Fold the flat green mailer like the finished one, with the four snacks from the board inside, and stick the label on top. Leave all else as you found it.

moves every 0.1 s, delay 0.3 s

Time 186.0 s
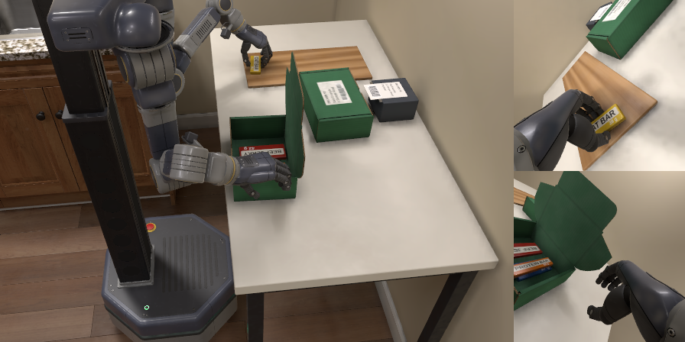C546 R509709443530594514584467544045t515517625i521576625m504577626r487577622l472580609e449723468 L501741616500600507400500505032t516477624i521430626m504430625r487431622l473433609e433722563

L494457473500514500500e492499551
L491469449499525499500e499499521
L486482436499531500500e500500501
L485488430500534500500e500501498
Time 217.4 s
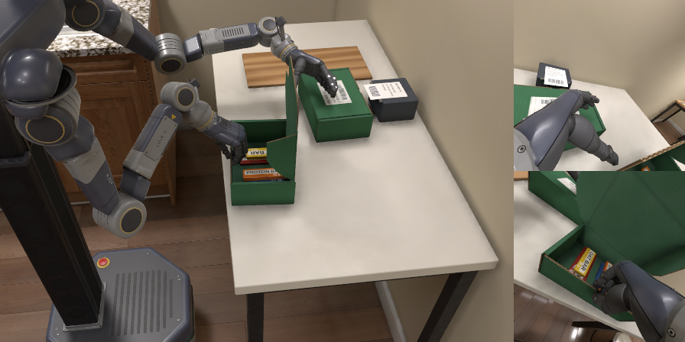C546 R486731492501600500600499505000t515540623i523552624m505552623r488552622l472552609e425722433 L542712537504542409400500495096t515512623i522395624m504394625r487393622l472396602e438702567

Ri493487494l500498499 L501500501
hold
hold
hold
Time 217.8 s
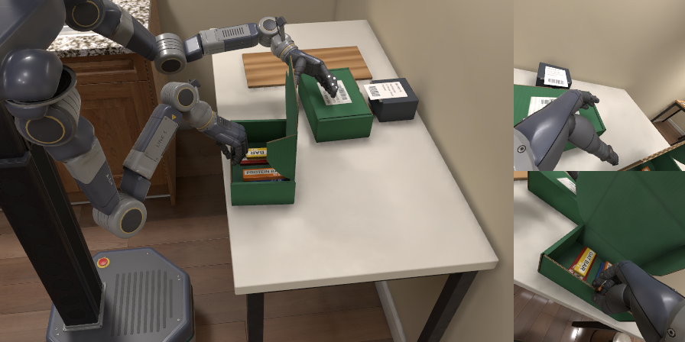C546 R486731491501600500600499505000t516540624i527551624m504552623r488552622l473552609e425722433 L542712537504542409400500495096t515512623i522395624m504394625r487393622l472396602e438702567

Ri497485493
hold
L494500500t500496501i499509501m500505500r500505500l500503502
L483500501e484510504
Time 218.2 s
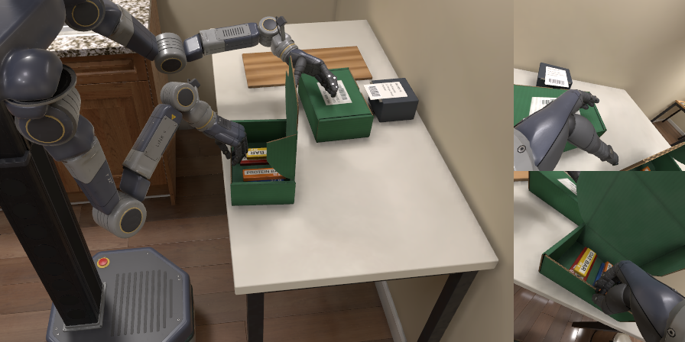C546 R486731492501600500600499505000t515540623i522552624m504552624r488552622l472552609e425722433 L542712538504542409400500495096t515512623i522395624m504394625r487393622l472396602e438701567

L476501500m500505500r500505500
L476502498t499494500i500505500m500505500r500505500l501503502
L478502495i500505500m500505500r500505500l501504502
L480501492t499497499i500505500m500505500r500505500
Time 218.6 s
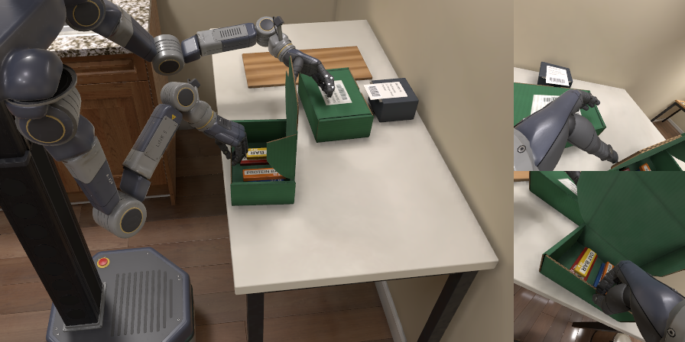C546 R486731492501600500600499506000t514540623i517552624m504552624r488552622l471552609e425722433 L539712538505542409400500495094t516508624i521402625m504397625r487397622l472398604e435704568

L482500489t500497499i500505500m500505500r500505500l500502501
L485498487t501497500i500505500m500505500r500505500l500504502
L487496485t501495500i500505500m500505500r500505500
L489494484t502495500i500505500m500505500r500505500l500504502
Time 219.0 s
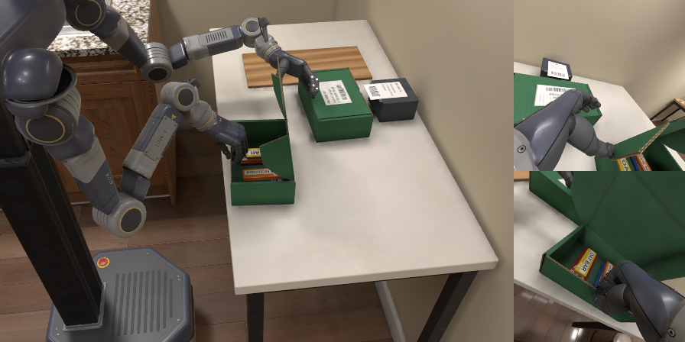C546 R486731492501600500600499506000t514540623i517552624m504552624r488552622l471552609e425722433 L529712537505542410400500495078t514498625i521408625m504403625r488403622l473402606e426710567

L491493483i500505500m500505500r500505500l500504502
L493492482t503496500i500505500m500505500r500505500l500504501
L496490482t503497500i500505500m500505500r500505500l500504501
L498491482t502496500i500505500m500505500r500505500l500504500
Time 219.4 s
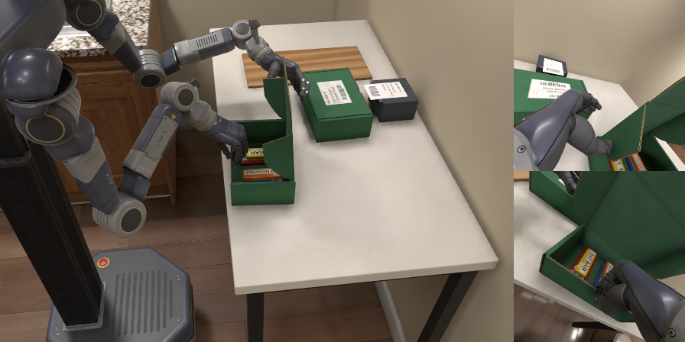C546 R486731492501600500600499506000t514540623i517552624m504552624r488552622l471552609e425722433 L523711532505542410400500495063t512490624i521414625m504409625r488410622l473406608e421713564

L499492483i500505500m500505500r500505500l499501499
L500492483t502497500i500505500m500505500r500505500l499499499
L501493486t503497501i500505500m500505500r500505500l499497498
L501496489t503497501i500505500m500505500r500505500l499497498
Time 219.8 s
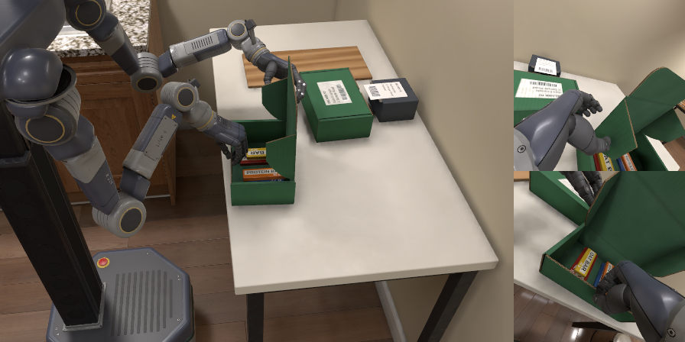C546 R486731492501600500600499506000t514540623i517552624m504552624r488552622l471552609e425722433 L521707525504542409400500495052t513486624i521421625m504416625r488416622l474415610e420715562

L502498490t502496500i501505500m500505500r500505500l499497498
L502498489t502496500i501505500m500505500r500505500l499492498
L502497487t502501500i500505500m500505500r500505500e502499502
L503496486i500505500m500505500r500505500
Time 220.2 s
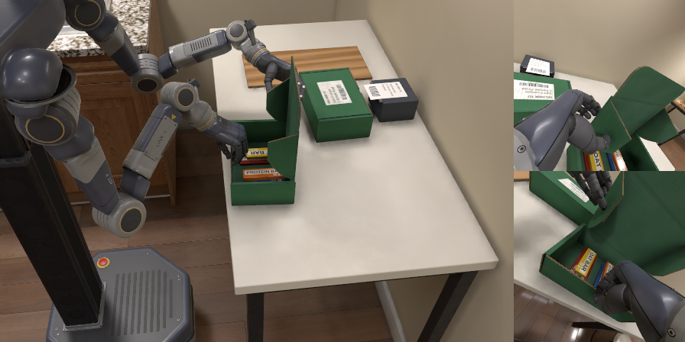C546 R486731492501600500600499506000t514541623i517552624m504552624r488552622l471552609e425722433 L521705519504542409400500495043t513483624i520427625m504422625r488422622l474417611e421715561

L503497488i500505500m500505500r500505500
L502498490i500505500m500505500r500505500
L501499493i499500500m500505500r500505500
Li500499500m500505500r500505500
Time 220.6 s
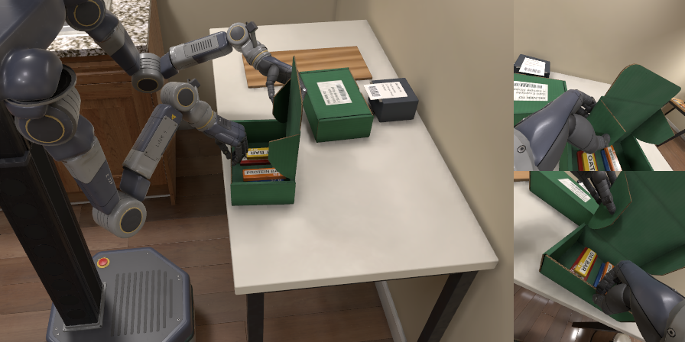C546 R486731492501600500600499506000t514541623i517552624m504552624r488552622l471552609e425722433 L522704515504542409400500495037t513482624i521433625m504428625r488428622l473410609e422714561

Lm500505500r500505500
Lm499505500r500505500
Lt502493499i500504499m500501499r500505500
Lt503479496i499511497m500503498r500503499l500501500
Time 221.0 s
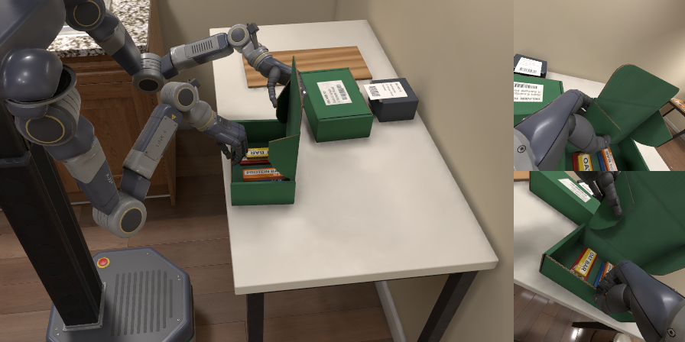C546 R486731492501600500600499506000t514541623i517552624m504552624r488552622l471552609e425722433 L522703512504542409400500495034t514483624i521435626m505435625r488435622l473410609e423714561

Lt504467491i499516495m500506497r500505498
Lt503468490i499516494m500508497r500506498l500502501
Li500516494m500508498r501507498l500503501
Lt501484494i499519492m500509498r500503499
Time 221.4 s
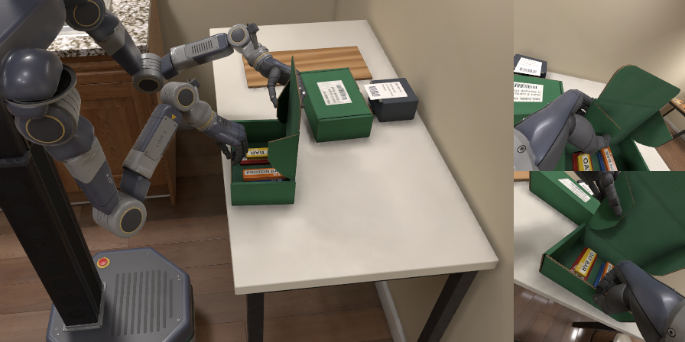C546 R486731492501600500600499506000t514541623i517552624m504552624r488552622l471552609e425722433 L523703512504542409400500495026t515478624i521438625m504437625r488438622l473410609e423714561

L500501500i499519492m501509497r500504499l500501500
L500504500t501481493i500520492m501510497
L500508500t502479492
L499510500t501478491i501519492m500509497l500501500
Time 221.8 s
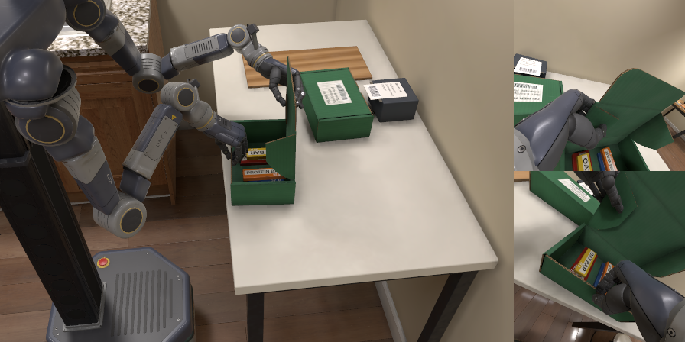C546 R486731492501600500600499506000t514541623i517552624m504552624r488552622l471552609e425722433 L523703512505542409400500495004t516463621i520444624m504443624r488442621l472413610e423714561

L499511499t500476490m500509496r500503499
hold
L501509498t498476490i496517492
hold
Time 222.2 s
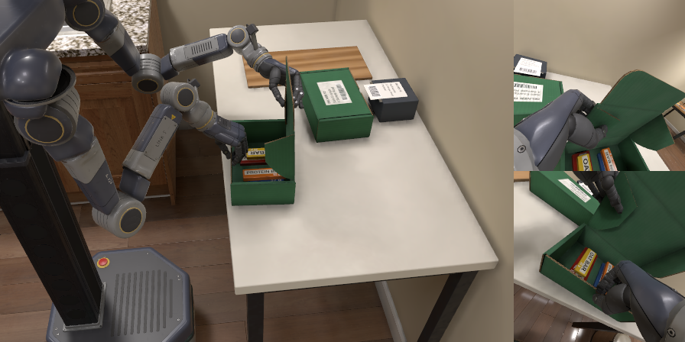C546 R486731492501600501600499506000t514541623i517552624m504553624r488552622l471552609e425722433 L522703512505541409400501495004t516465622i521447624m504445624r488444621l472413610e422714560

hold
hold
Rt502517494i502492497m500496499r500497499l501499500 Lt497476490i499518491m501509495r501503499
Rt501500500i500499500m500499500r500499500l500500501
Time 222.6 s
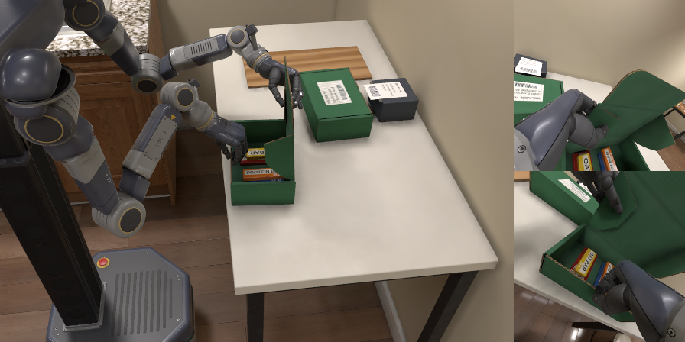C546 R486731492501600501600499506000t514541623i517552624m504553624r488552622l471552609e425722433 L522704512505541409400501495004t517465622i521447624m504446624r487444621l472414610e422715560

Rt500499500i499501500m500501500r500502500l500502500
Rt500498500i499503500m500503500r500503500l498504500 Lt495476490i496517492m500510495
Rt500497500i499504500m500504500r500504500l500504499
Rt500492500i500509500m500508500r501507499l499510500
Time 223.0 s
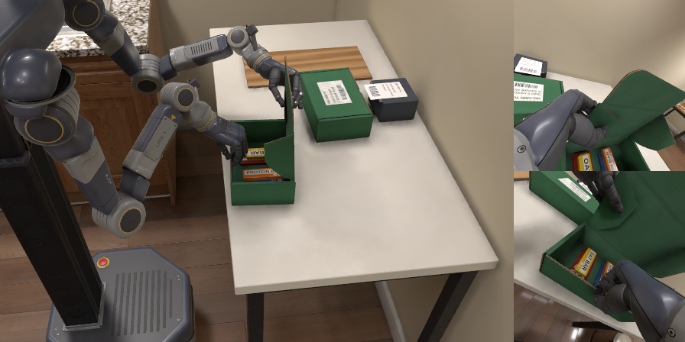C546 R486732492500600500600500505000t515539624i517553625m504553624r487553622l471553610e425722433 L523704512505541409400501495004t518465622i524448624m505446624r488444620l472414610e422715560

Rt500484500i501514500m500514501r500518500l501517500
Rt500478501i500521501m500517501r500520500l500520501
Ri502517501m500518501l502519500 Lt494476489i495515492
Rt501490500i502512500m500510500r500511499l501512499
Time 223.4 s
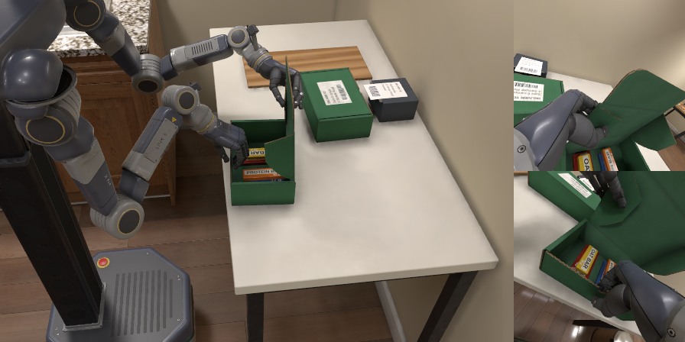C546 R485734492500600500600500505012t514533624i517560624m504560624r488559622l470561609e424722432 L523704512505541409400501495004t518466623i525448625m505446624r488445620l472414610e422715560

Ri503505500m500507500l501506499
Lt494476490i497517492
Rt500499500i502501500l501501500
hold
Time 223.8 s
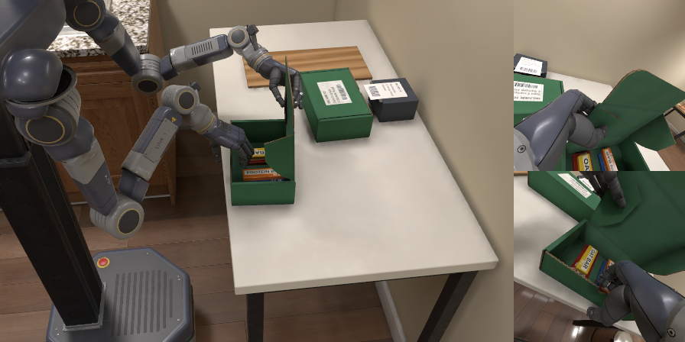C546 R485734492500600500600500505050t515514625i519580625m504579625r488579622l472582609e424722432 L523704512505541409400501495004t517465622i522448624m505446624r488445620l472414610e422715560

hold
Lt493476490i496516492m500510494
R500492500
R500477500
R500460500500500499500 Li493513493m500509495
